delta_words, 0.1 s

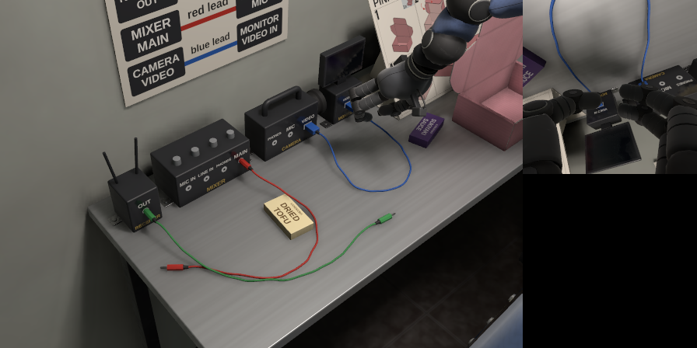R 240 789 1047, -33 87 37, -93 -23 -31, 22, tips 0 -23 157, 15 22 159, -15 22 159. Base. Camera 903, 0 68 73, 100 0 0

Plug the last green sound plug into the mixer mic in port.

R left 2 up 3 near 41 tipaway 6 cw 11 tipleft 8 open 1t500500501i500499500m500499500 B500500500
